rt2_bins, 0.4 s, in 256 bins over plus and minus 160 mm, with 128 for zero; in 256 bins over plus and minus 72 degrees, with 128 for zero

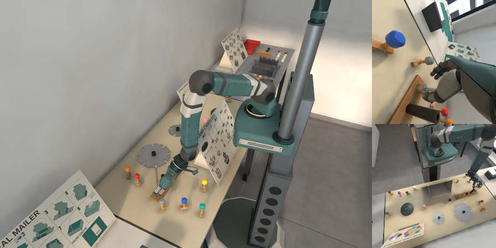R 436 344 73, 44 -12 -89, 27 96 0, 48, tips 15 15 124, 24 78 125, 6 79 125. Base. Camera 59 1140 1139, 24 -76 -61, -95 -31 1

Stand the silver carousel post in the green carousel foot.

0 140 123 104 128 128 125 127 128 128 128 128 128 128 128 128 128 128 128 128
